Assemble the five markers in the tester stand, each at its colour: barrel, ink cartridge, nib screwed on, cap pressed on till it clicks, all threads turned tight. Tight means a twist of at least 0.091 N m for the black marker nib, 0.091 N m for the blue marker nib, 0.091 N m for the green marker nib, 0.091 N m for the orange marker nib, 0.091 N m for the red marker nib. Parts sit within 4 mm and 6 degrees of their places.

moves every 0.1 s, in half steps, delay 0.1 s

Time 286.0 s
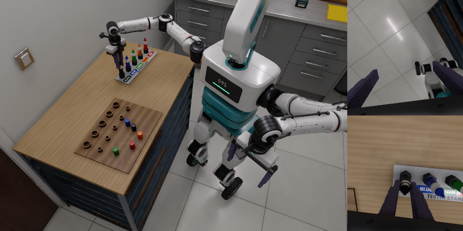C551 R422760559500600499567500574024e495696580 L571709354500600500433500574128e644649371

R500502500500610500500
R500502498500610500500
R500502498500610500500e502504502
R500502498498610500500
R500502498498610502500
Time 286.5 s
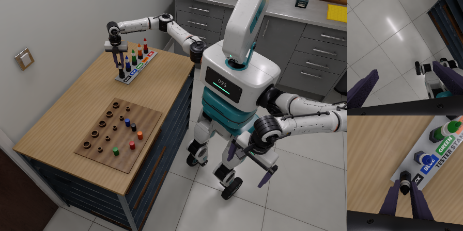C551 R422760559499600500598500479024e495696581 L571709354500600500433500574128e644649371

R498502500500610500500
R498502500500610500500e498504500 Le500500498
R498502498500610500500
R498502498500610500500
R498502500500610500500
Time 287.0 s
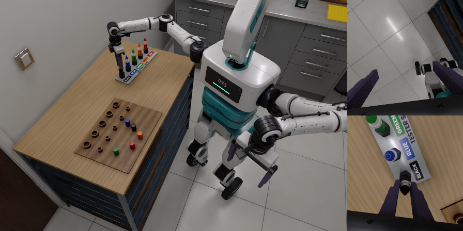C551 R422760559499600501531501405024e495696580 L571709354500600500433500574128e644649371

R498502500500610502500
R500502500500610502500e498504502
R500502500500610500500
R498502500500610500500
R498502500500610500500
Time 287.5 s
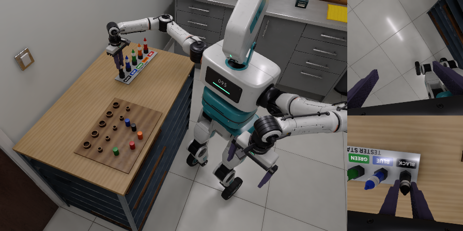C551 R422760559500600501433501426024e494696580 L571709354500600500433500574128e644649371

R500502500500610500500
R500502500500610500500
R498502500500610500500e498504500
R498502500500610500500
R500502500502610500500
